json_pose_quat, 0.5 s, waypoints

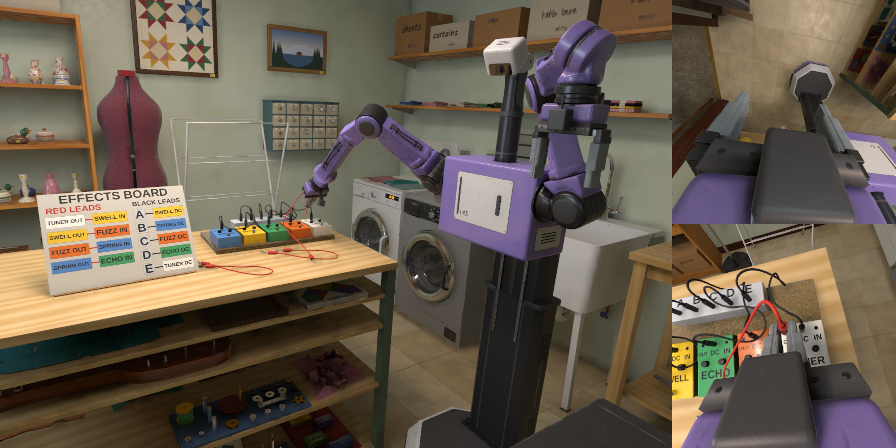R 292 -778 1006, -1 -71 -70, -100 2 -1, 12. L 383 394 1304, 0 0 -100, 0 -100 0, 94. Base. Camera 1129 865 1413, -49 -83 -26, -86 50 3
{"right": {"position": [0.292, -0.778, 1.006], "rotation": [0.275, 0.645, -0.658, 0.273], "gripper": 0.012}, "left": {"position": [0.383, 0.394, 1.304], "rotation": [0.000, -1.000, 0.000, 0.000], "gripper": 0.094}, "base": [0.000, 0.000, 0.000]}

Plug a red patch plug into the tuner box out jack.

{"right": {"position": [0.291, -0.788, 0.974], "rotation": [0.275, 0.646, -0.658, 0.273], "gripper": 0.000}}
